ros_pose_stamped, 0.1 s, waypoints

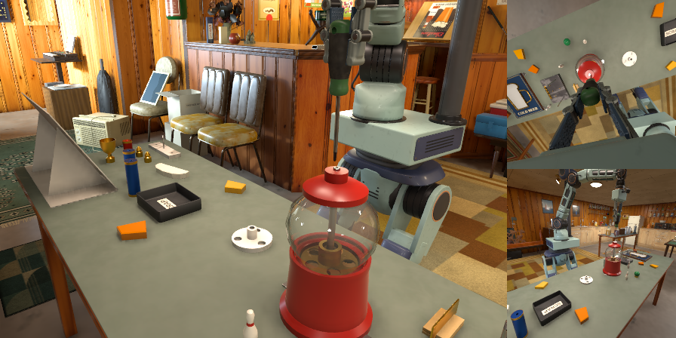R 456 271 454, 0 0 -100, 2 -100 0, 30. Base. Camera 864 665 486, -51 -78 -36, -84 55 0
pose: {position: {x: 0.4561, y: 0.2709, z: 0.4542}, orientation: {x: 1.000, y: 0.009, z: 0.000, w: 0.002}}
gripper: {position: 0.0303}
base: {forward: 0.0000, left: 0.0000, turn_left: 0.000}

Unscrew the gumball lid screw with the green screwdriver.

pose: {position: {x: 0.4565, y: 0.2708, z: 0.4549}, orientation: {x: 0.943, y: -0.333, z: 0.002, w: -0.001}}
gripper: {position: 0.0000}
base: {forward: -0.0001, left: 0.0000, turn_left: 0.000}
